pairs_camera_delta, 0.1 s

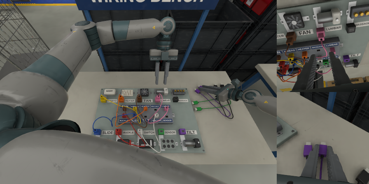R 441 -28 766, -44 -22 87, 83 -46 30, 19. L 122 -55 607, 1 90 43, 100 -1 0, 33. Base. Head 19 57. Camera 644, 0 -54 -84

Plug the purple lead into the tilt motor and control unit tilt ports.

R: position x=+0 y=-29 z=-45 rotation rx=-3.4 ry=+2.2 rz=-0.6 grip=-19 | L: position x=+0 y=+0 z=+0 | base forward=+0 left=+0 turn_left=+0.0
